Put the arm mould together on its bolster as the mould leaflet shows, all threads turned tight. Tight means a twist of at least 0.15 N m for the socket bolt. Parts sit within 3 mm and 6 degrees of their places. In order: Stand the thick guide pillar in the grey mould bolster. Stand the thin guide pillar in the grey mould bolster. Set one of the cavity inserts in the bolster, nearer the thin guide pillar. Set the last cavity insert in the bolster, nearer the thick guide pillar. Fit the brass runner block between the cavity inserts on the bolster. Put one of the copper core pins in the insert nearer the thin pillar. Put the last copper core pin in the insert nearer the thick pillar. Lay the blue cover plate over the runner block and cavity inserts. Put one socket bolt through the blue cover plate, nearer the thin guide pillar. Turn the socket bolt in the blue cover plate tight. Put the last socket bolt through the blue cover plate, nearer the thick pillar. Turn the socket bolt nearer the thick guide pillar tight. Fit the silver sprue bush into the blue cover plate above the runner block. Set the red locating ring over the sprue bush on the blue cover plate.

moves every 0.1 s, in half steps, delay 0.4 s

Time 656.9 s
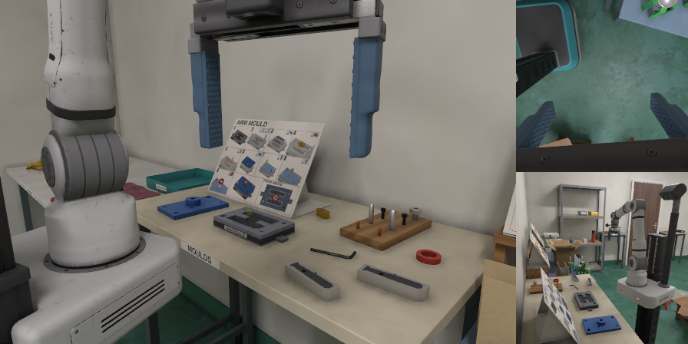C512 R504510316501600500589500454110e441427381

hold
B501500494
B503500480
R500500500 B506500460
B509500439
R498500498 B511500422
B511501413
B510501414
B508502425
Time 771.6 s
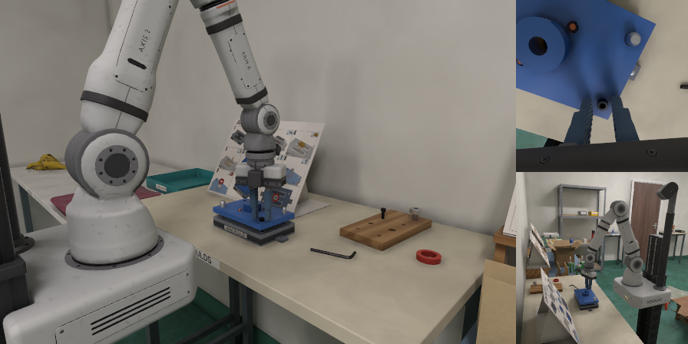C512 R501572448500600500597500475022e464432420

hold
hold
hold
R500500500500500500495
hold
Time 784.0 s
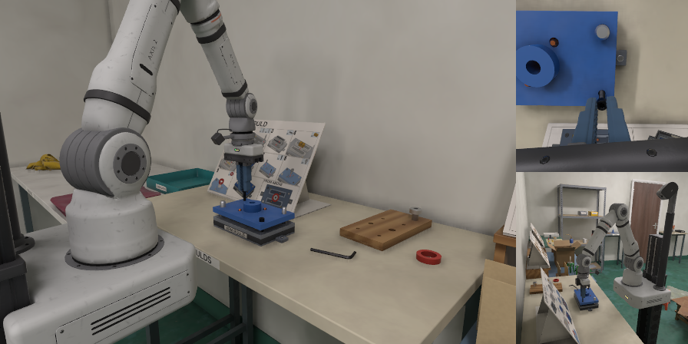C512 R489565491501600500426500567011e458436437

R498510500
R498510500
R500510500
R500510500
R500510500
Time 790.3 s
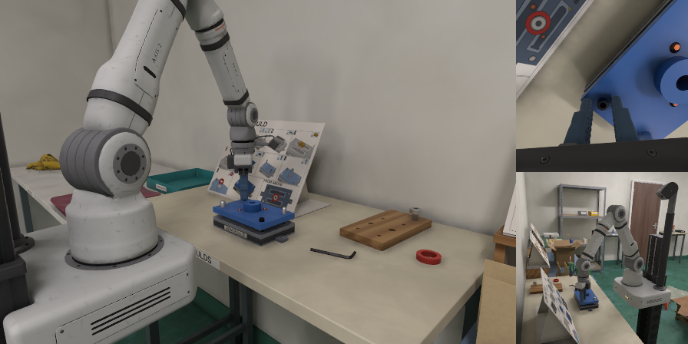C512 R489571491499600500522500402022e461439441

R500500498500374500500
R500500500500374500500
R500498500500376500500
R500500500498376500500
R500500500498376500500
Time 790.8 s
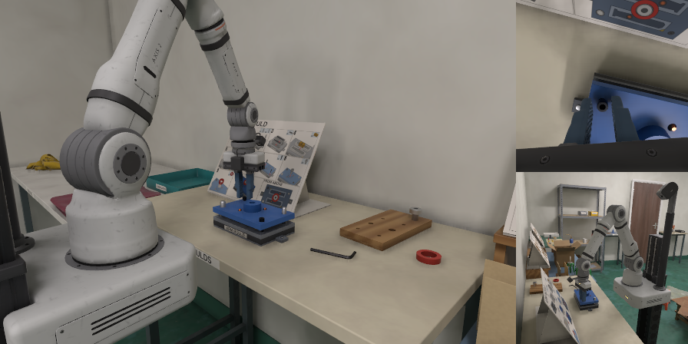C512 R489571491500600500596500472022e461439441

R500500500500374500500
R500498500500374500500
R500498500500376500500
R500500500500378502500
R500500500500408502500
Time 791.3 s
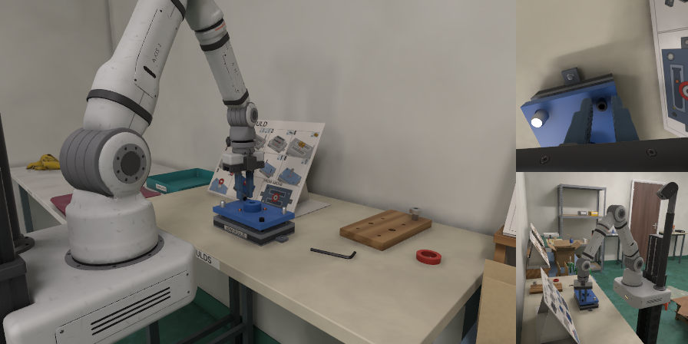C512 R489571491500600499570500571022e461439441

R500500500500446500486
R500498500500478500500
R500500500
hold
hold
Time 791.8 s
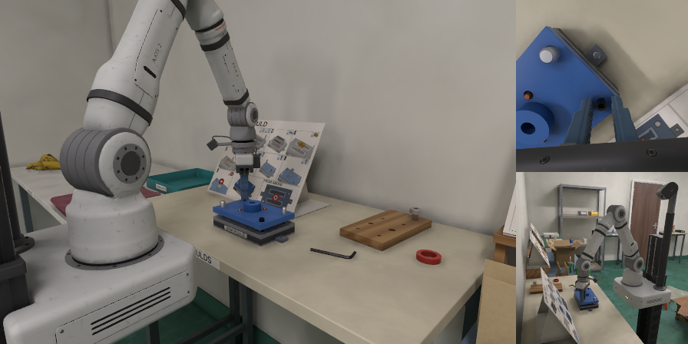C512 R489571491500600500484500599022e461439441

hold
R500500502502502500495
hold
hold
R500500502500544498500
R500500502500590498500
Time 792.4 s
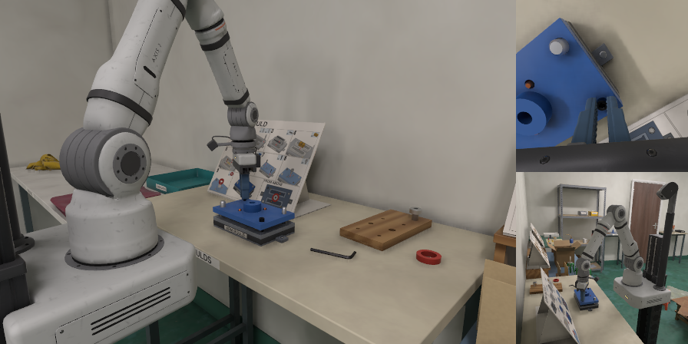C512 R489571490500600499478500597011e461439441

R500500502500616498500
R500500502502618500500
R500500502502618500500
R500500502502618500500
R500500502500618500500
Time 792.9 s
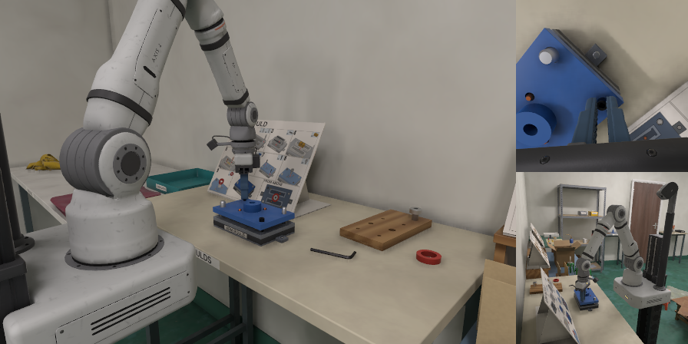C512 R489571490500600500516500599011e461439441

R500500502500620498500
R500500502500620498500
R500500502500618500500
R500500502502618500500
R500500502502618498500
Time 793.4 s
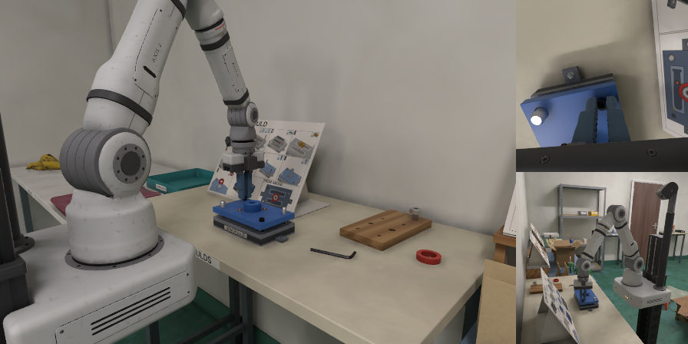C512 R489571490500600500592500539011e461439441

R500500502502620498500
R500500502500618500500
R500500502500618500500
R500500502502618500500
R500500502502620498500
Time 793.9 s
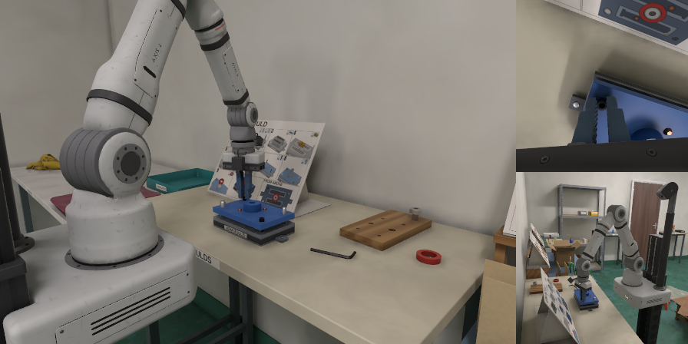C512 R489571490500600500582500443011e461439441

R500500502500620498500
R500500502500618500500
R500500502502616500500
R500500502502618500500
R500500502500618500500
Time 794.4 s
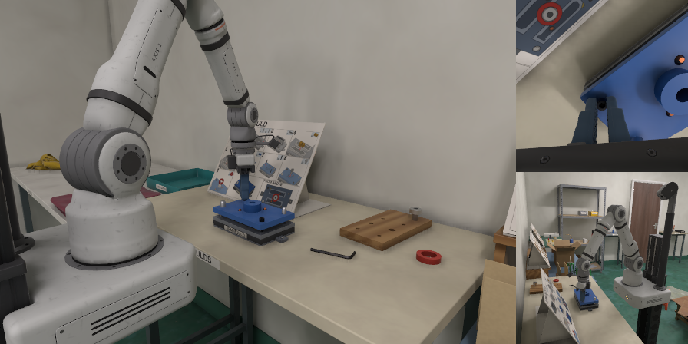C512 R489571490500600500495500400011e461439441

R500500502500618498500
R500500502500618498500
R500500502502618498500
R500500502502610500500
R500500502502572500500
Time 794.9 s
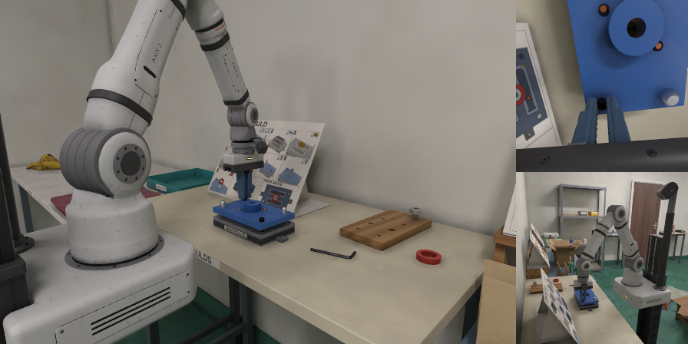C512 R489571490500600499413499451011e461439441

R500500502500530500500
hold
hold
R500500500500500500500
hold
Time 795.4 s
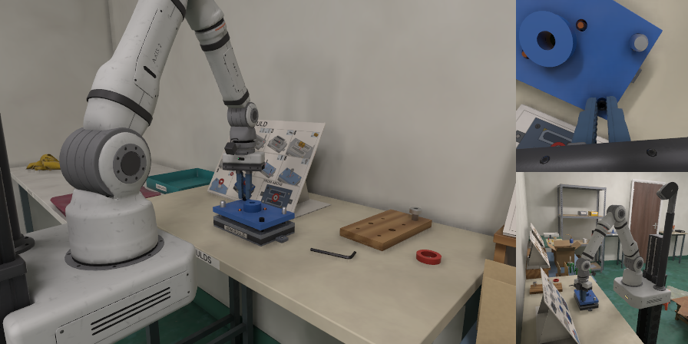C512 R489571490500600500405500531011e461439441

hold
hold
R500500500500500500511
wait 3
R500500500500496500500
R500500500500462500500
R500500502500416500500
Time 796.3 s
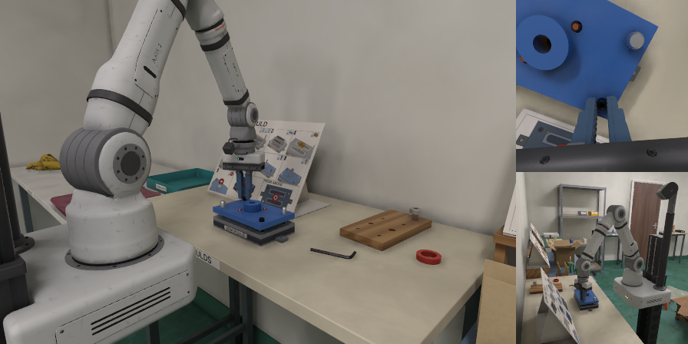C512 R489571491500600500405500532016e461439441

R500500502500384500500
R500500500500376500500
R500498500500376500500
R500498500500376502500
R500500500500374502500
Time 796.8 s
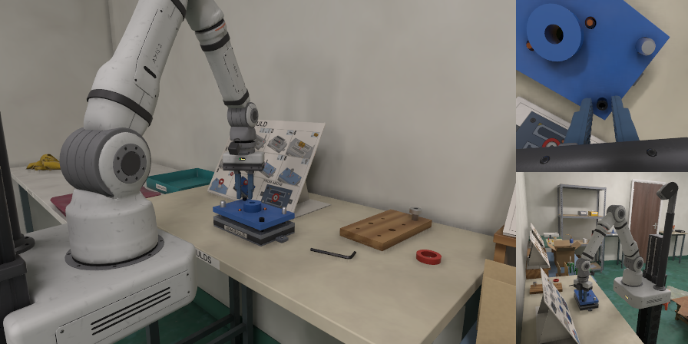C512 R489571491500600500400500495022e461439441

R500500498500374502500
R500500498500376500500
R500498500500376500500
R500500500500376500500
R500500500500376500500
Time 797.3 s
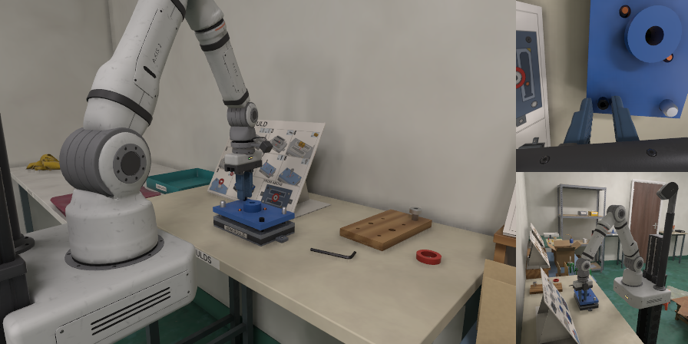C512 R489571491500600500447500415022e461439441

R500500500500376500500
R500500500498374500500
R500500500498374500500
R498500500500376500500
R500498500500376502500
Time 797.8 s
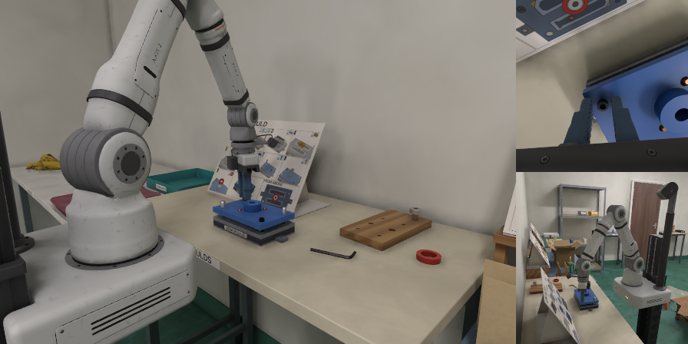C512 R490571491500600500558500419022e461439441

R500498500500376500500
R500500500500376500500
R498500500500374500500
R500500498498374500500
R500500500500376500500
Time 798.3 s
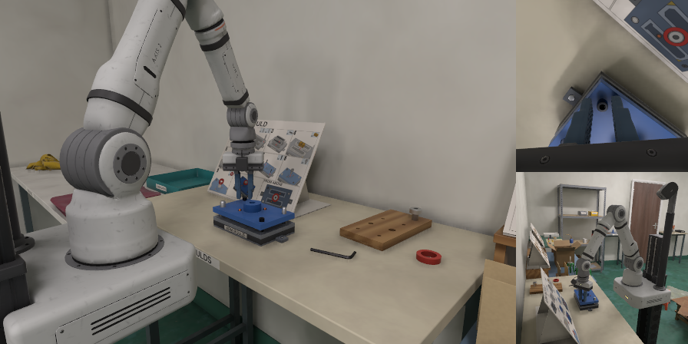C512 R489571491500600500599500513022e461439441

R500500500500376500500
R500500500500378500500
R500500500500408500500
R500500500500446500486
R500498500500478500500
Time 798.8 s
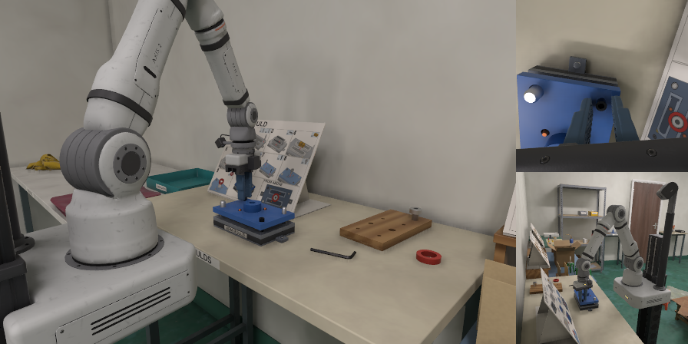C512 R489571491500600500535500593022e461439441

hold
R500500500
R500500502
hold
R500500502500500500496
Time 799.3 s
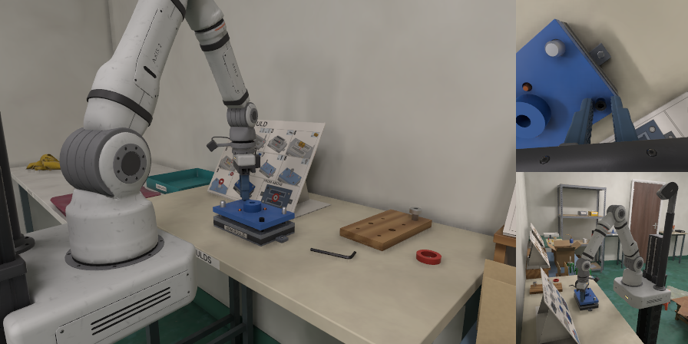C512 R489571491500600500480500598013e461439441

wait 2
R500500502500546500500
R500500502500590500500
R500500502502616500500
R500500502502618500500
R500500502500620500500
R500500502500618500500
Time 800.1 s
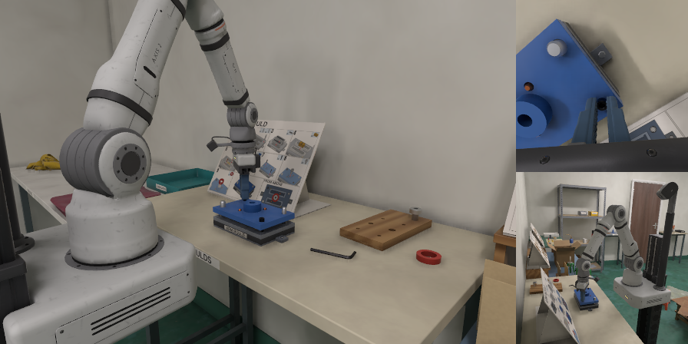C512 R489571490500600500488500599011e461439441

R500500502500618498500
R500500502500618498500
R500500502500618500500
R500500502502616500500
R500500502502618500500
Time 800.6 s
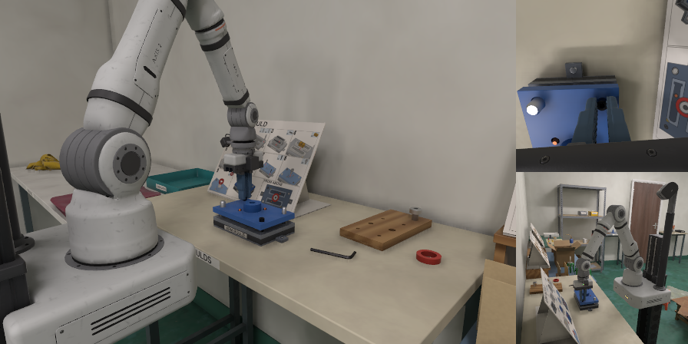C512 R489571490500600500583500556011e461439441

R500500502502618498500
R500500502500618500500
R500500502500616500500
R500500502500616500500
R500500502502616498500
